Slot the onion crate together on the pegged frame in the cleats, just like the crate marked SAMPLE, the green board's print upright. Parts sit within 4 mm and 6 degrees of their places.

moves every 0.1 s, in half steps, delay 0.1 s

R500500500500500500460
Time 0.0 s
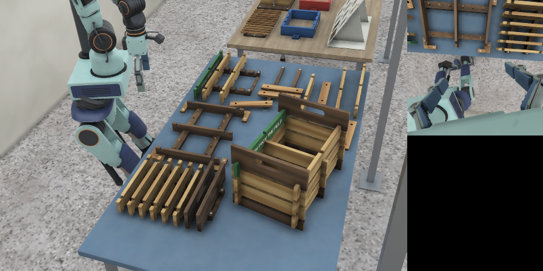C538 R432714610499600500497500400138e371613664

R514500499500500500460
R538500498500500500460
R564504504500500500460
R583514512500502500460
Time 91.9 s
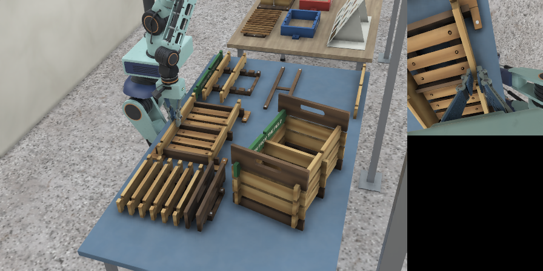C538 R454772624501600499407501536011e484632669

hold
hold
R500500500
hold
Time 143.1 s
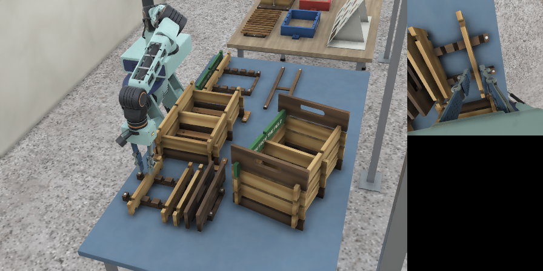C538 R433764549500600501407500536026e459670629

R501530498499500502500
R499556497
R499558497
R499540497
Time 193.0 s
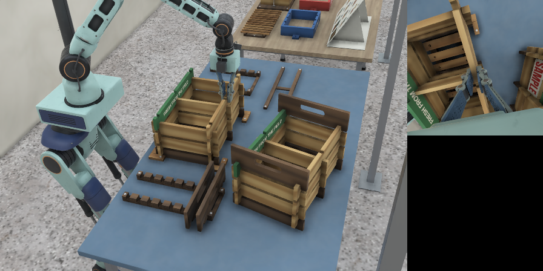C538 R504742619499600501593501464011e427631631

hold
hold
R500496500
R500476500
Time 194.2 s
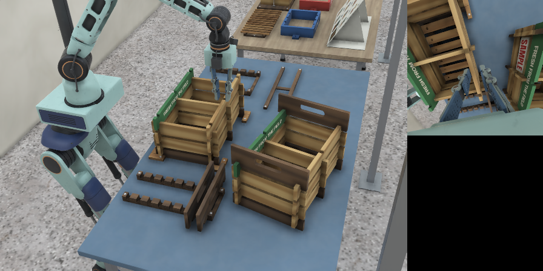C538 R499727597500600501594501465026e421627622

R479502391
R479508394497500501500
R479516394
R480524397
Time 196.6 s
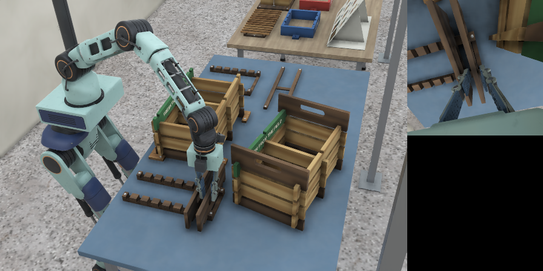C538 R485767519500600500593500464026e435657580

hold
hold
R500500500500500500474
hold
hold
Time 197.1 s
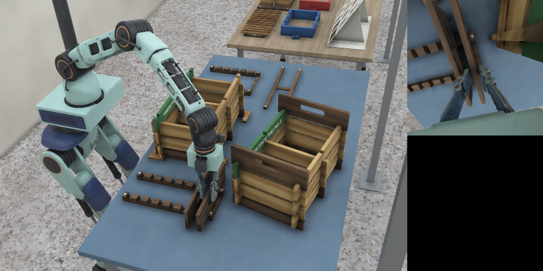C538 R485767519500600500593500464019e435657580

hold
hold
hold
R500496500
R500476500
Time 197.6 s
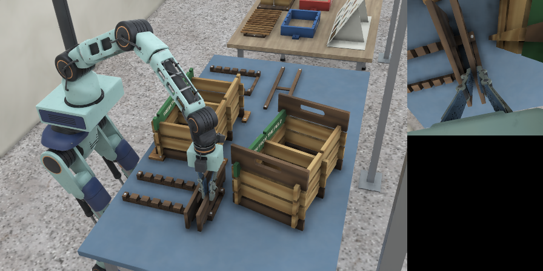C538 R485767519500600500593500464011e435657580

R500450500
R499424502
R498408503500504500500
R492410518501514498500
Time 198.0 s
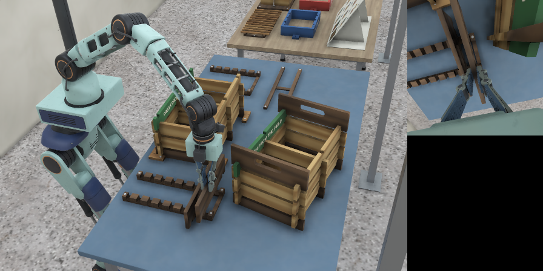C538 R485755519500600499593500464011e433652581

R487420536501524498500
R482436547500530500500
R479450553502534501500e485456551
R479460553502536501500
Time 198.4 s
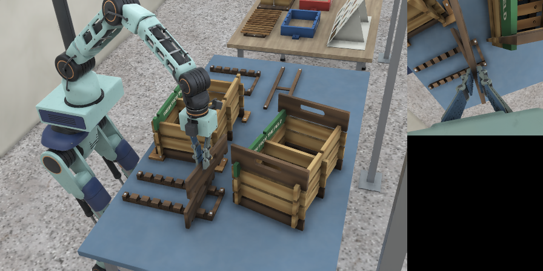C538 R482738527501600499585499447011e427640589

R479460553502536501500
R479462553502534501500
R479464553503534499500
R479464553503536499500
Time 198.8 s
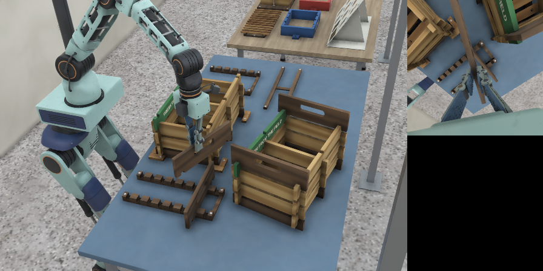C538 R477730539500600499567499426011e422631600

R478462554502536501500
R478462554502536501500
R479464553502536501500
R479466553501536498500
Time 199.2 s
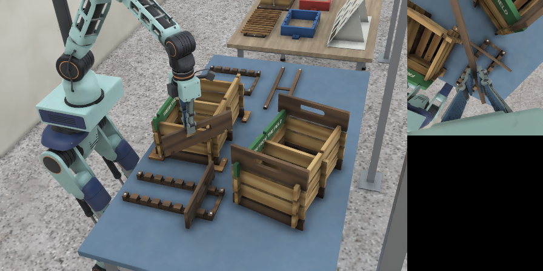C538 R472722550500600499544499410011e415624609

R479470553501536498500
R479474553502536501500
R482480552502534501500
R482486552502534501500
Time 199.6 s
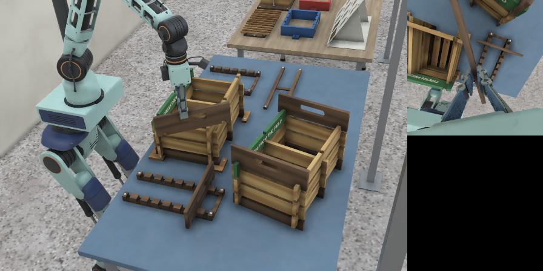C538 R468715562500600499518499402011e405618617

R479488553503536499500
R479492553503536499500
R479496553502536501500
R479498553502536501500
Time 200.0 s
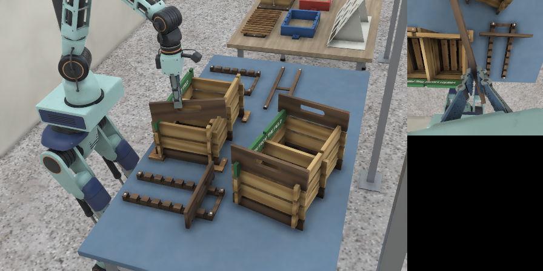C538 R463713574500600500491500400011e395614621

R482504552500534500500
R484526544500528500500
R488544534503522499500
R494532519503512499500
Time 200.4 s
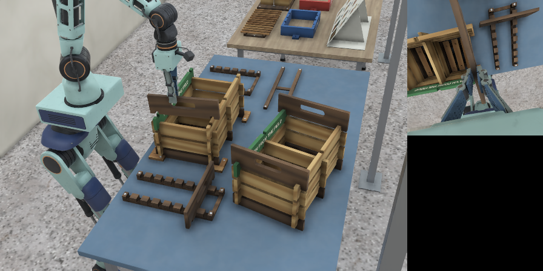C538 R459717584500600499468499405011e387612622

R497510505
R498500499
hold
hold
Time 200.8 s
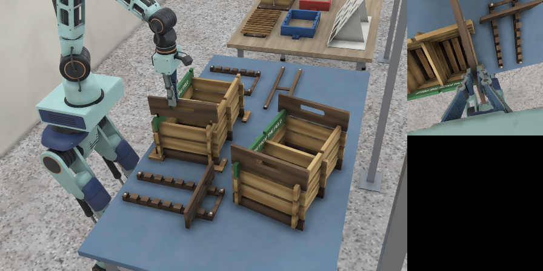C538 R459720585500600500465500406011e387612622

hold
R498500503500500504500
R496504507501500507500
R499516506500500504500
R499524502
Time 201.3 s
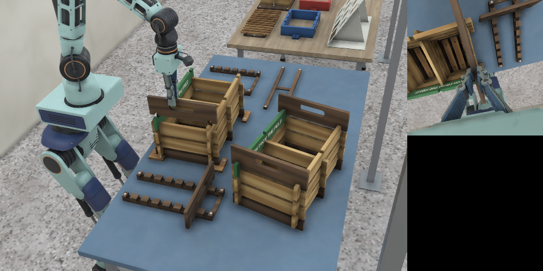C538 R458720586497600500465499406011e389613623

R498528499
R498524499
R500514500
hold
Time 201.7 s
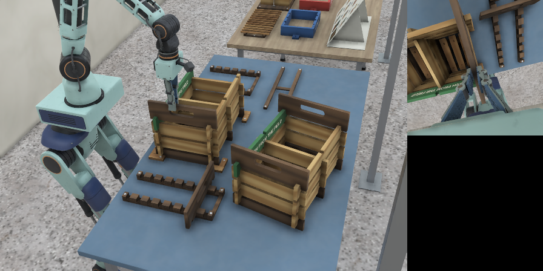C538 R458726586497600500465499406011e392613623

R500500500
hold
R500500500500500500515
hold
hold
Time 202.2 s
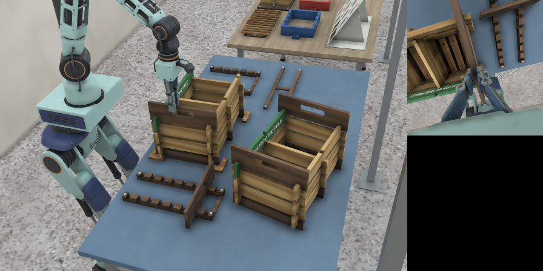C538 R458726586497600500465499406011e392613623

hold
R500496500
R500476500
R501454498500502500500
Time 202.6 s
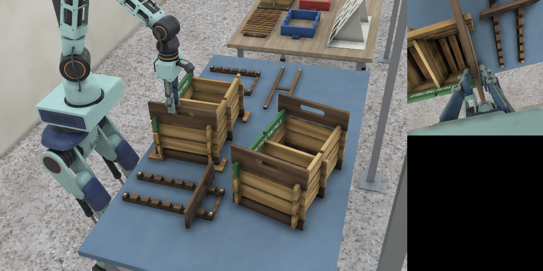C538 R458726586497600500465499406026e392613623

R505446487500512500500
R509452475500522500500
R517470466500530500500
R517492461500534500500e536508506
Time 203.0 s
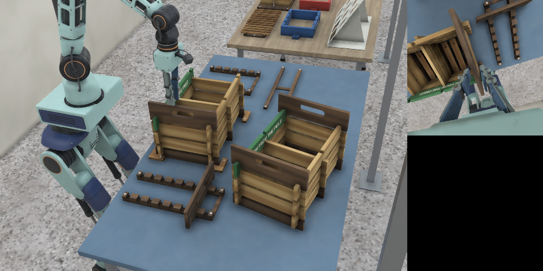C538 R459715584497600500457499410026e389613622

R517508461500536500500
R519514462498536499500
R517522457498536499500
R518528460499534497500
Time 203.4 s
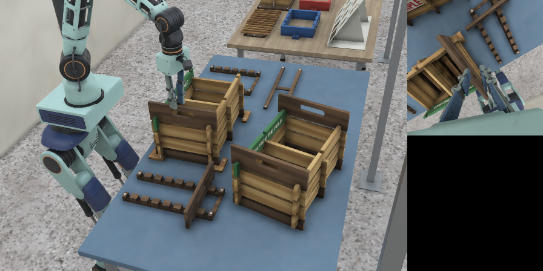C538 R463716575497600501434499425026e398615623

R518532460499536497500
R517532461498536499500
R518534460498536499500
R518538460498536499500
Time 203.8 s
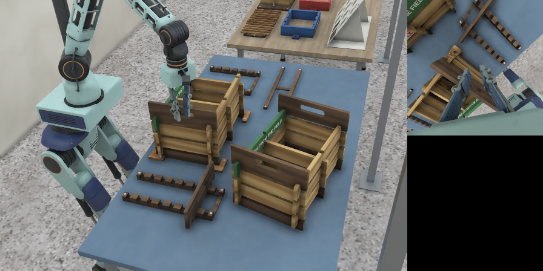C538 R467723566498600501416499445026e409619621

R518540460499536497500
R517540461499536497500
R518538460498536499500
R518538460498536499500
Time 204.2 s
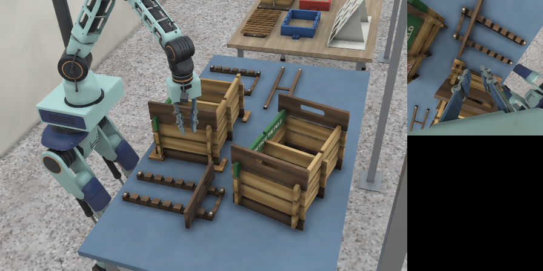C538 R471731558499600502404500470026e419626618

R517538461498534499500
R515540460497536498500e543538485
R518542460497536498500e543540485
R518542460498536499500e540540479
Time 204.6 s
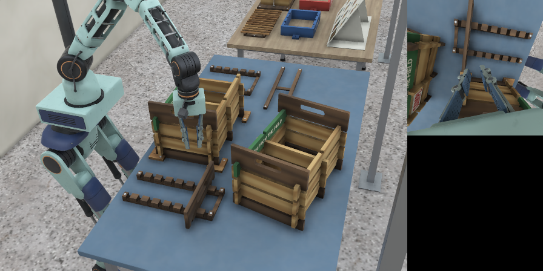C538 R475740549499600501400499498026e429634614

R518542460499536497500e537542475
R517544461499534497500
R514552467498530499500
R512554475498524499500
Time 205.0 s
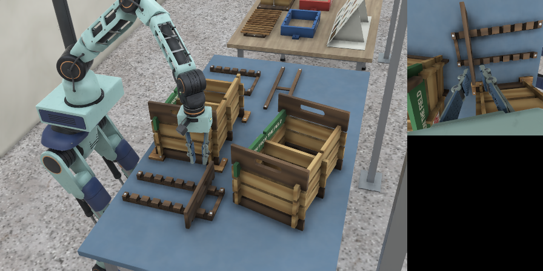C538 R479750540500600501403500525026e438643609

R508534486498512499500
hold
hold
R500500500
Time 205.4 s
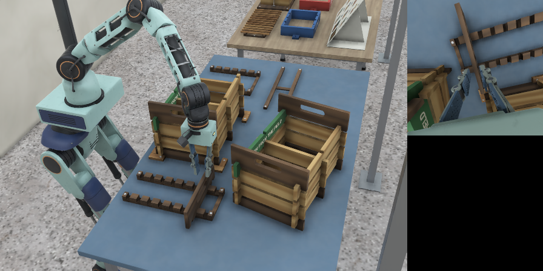C538 R481758537500600500407500536026e442649606

R500504500
R499524497500502500500
R497546496
R499548497
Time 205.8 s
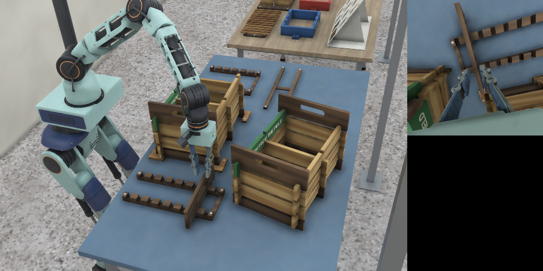C538 R481760536500600500407500536026e442650605

R500536500
R500518500
hold
hold
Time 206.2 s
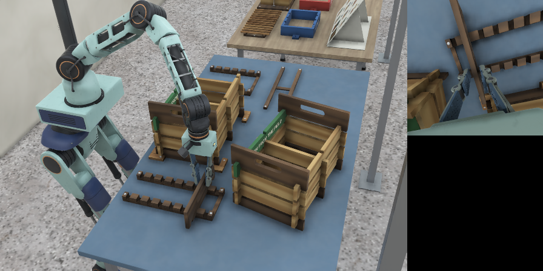C538 R480768536500600500407500536026e444654603

hold
R500500500500500500474
hold
hold
hold
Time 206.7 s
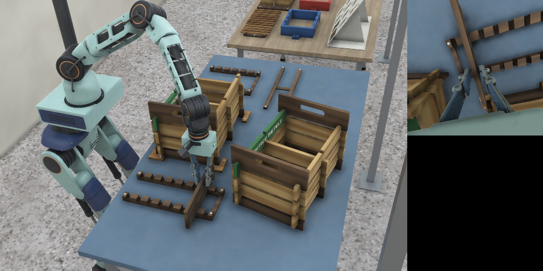C538 R480768536500600500407500536019e444654603

hold
hold
R500486500
R499464502
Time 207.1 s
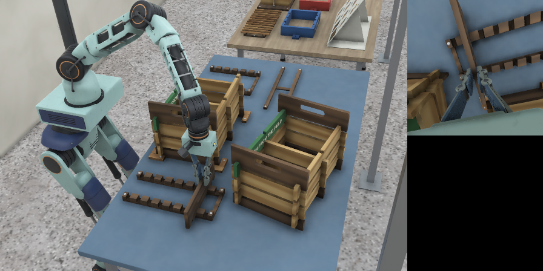C538 R480768536500600500407500536011e444654603

R500436504500498500500
R500414509500496500500
R500402516500494500500
R500396521500494500500e472456530
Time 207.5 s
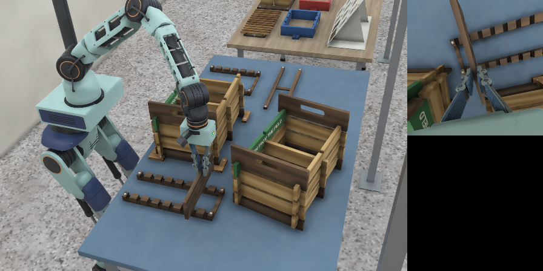C538 R480755537500600500406500535011e440647606

R501398523502492501500
R501400523502492501500
R501396523500492500500
R500394525500492500500
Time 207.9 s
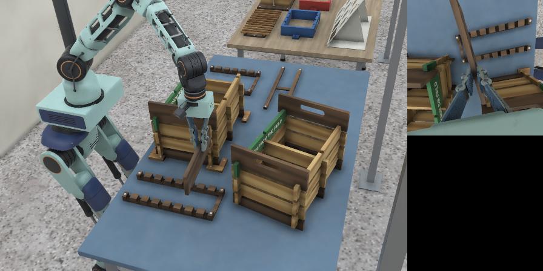C538 R481732542500600500404500530011e433637612

R501396523501492503500
R501398523502492501500
R501400523500492500500
R501396523500492500500e479484509
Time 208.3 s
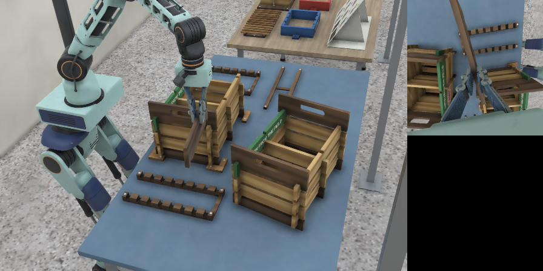C538 R481709547500600500403500523011e425630615

R500400528502490501500
R502408540502484501500
R502430558500478500500
R503464584500470500500
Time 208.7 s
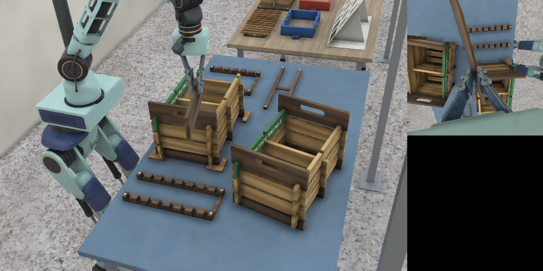C538 R481687554500600500401500515011e420626617

R506490600502466501500
R505500601502464501500
R504500599500464500500
R504500599500464500500
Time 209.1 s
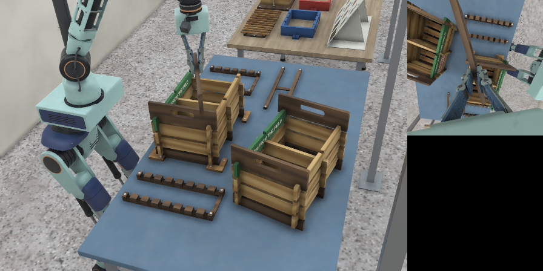C538 R481682574500600500400500490011e410620625

R503502600502464501500
R505504601502464501500
R506506600500464500500e472492521
R505510601500464500500
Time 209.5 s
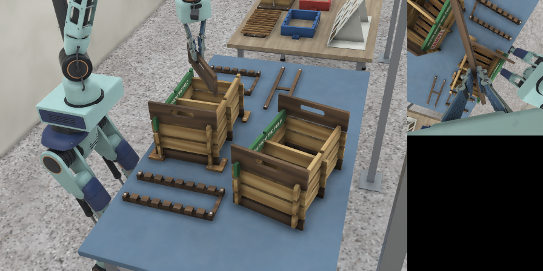C538 R482683596500600500407500463011e400616630

R504514599502464501500
R504516599502464501500
R504518599502464501500
R505520601500464500500
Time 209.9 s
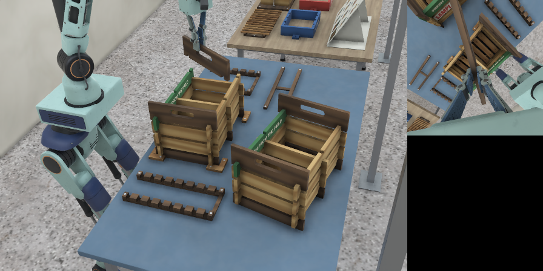C538 R483685618500600500421500439011e396615633

R504522599500464500500
R504528599500464500500
R505542593500468500500
R503562580502472501500
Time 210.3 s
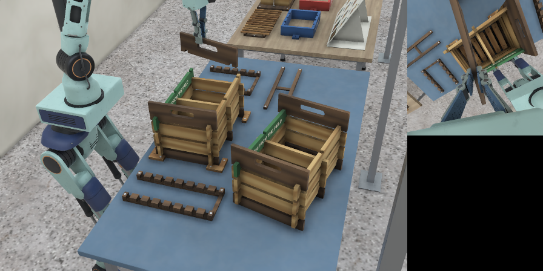C538 R483691640500600499441499419011e395615638

R502576570503476499500
R503582564501476498500
R502582554501480498500e518514533
R502582538500488500500
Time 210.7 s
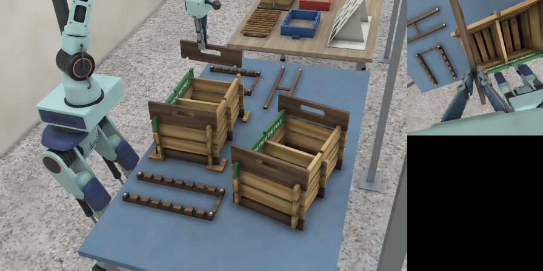C538 R484707657500600499458499409011e399618643

R501562519500494500500
R502526505
hold
hold
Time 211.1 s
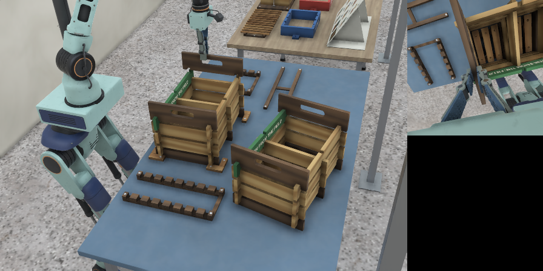C538 R484720662500600499464499407011e402620648

hold
hold
R501500498501498498500
R501504498
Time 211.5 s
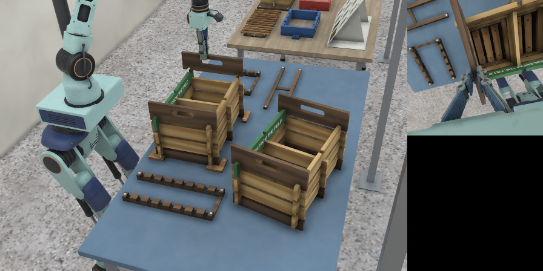C538 R484720662500600500464500407011e402620648

R499512497
R500520500
R500522500
R500518500
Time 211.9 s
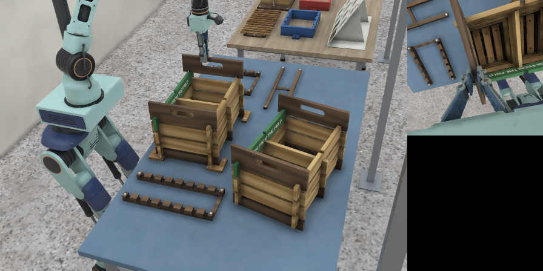C538 R484723662500600500465500406011e403620648

R500518500
R500516500
R498510499
hold
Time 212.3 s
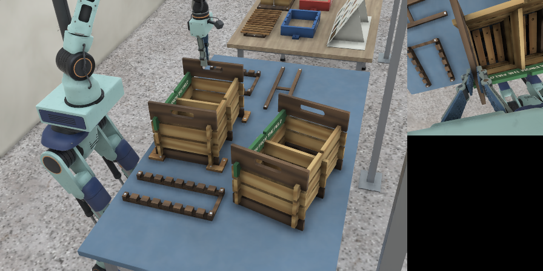C538 R484727662501600500465500406011e404621649

R500502500
hold
R500502500500500500540
R500502500500500500540
R500502500500500500540
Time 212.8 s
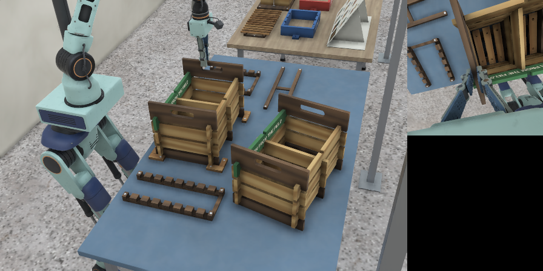C538 R484727662501600500465501406015e404621649

R500500500500500500540
R500498500500500500537
hold
hold
